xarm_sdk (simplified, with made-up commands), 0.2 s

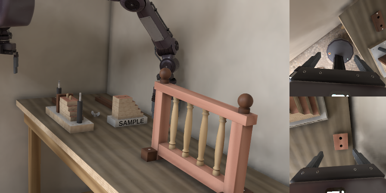R 370 -601 70, 0 0 -100, 73 -68 0, 96. L 272 144 179, 0 -1 -100, 24 -97 0, 110. Base. Camera -1164 -1055 540, 91 33 -24, 35 -93 7
right.set_servo_cartesian([369.7, -600.8, 70.3, 179.9, 0.2, 46.8])
right.set_gripper_position(743)
left.set_servo_cartesian([272.1, 143.5, 179.2, 179.7, 0.1, 13.8])
left.set_gripper_position(850)
base.move(0.0, 0.0, 0.0)

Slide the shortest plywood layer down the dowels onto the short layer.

right.set_servo_cartesian([369.7, -600.1, 70.2, 179.7, 0.3, 46.8])
left.set_servo_cartesian([271.5, 143.5, 179.4, 179.7, 0.0, 13.8])
base.move(-0.1, 0.0, 0.0)
